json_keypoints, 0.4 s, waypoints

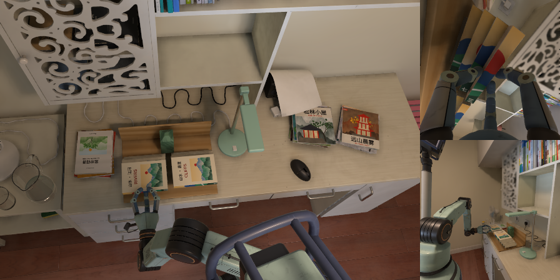R 482 340 107, 97 -25 0, 1 1 100, 23, tips 0 -23 146, 14 11 144, -14 10 144. Base. Camera 33 375 1457, 38 -23 -90, -37 -92 8
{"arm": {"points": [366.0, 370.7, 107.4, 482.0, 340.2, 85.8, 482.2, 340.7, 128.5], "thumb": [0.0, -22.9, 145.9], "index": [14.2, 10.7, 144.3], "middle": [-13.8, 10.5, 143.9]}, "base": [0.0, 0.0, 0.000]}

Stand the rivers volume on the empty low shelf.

{"arm": {"points": [347.4, 374.9, 107.3, 463.3, 344.2, 86.5, 463.5, 344.7, 127.9], "thumb": [0.0, -22.8, 145.9], "index": [14.7, 10.7, 144.7], "middle": [-14.5, 10.4, 144.5]}, "base": [0.0, 0.3, 0.000]}
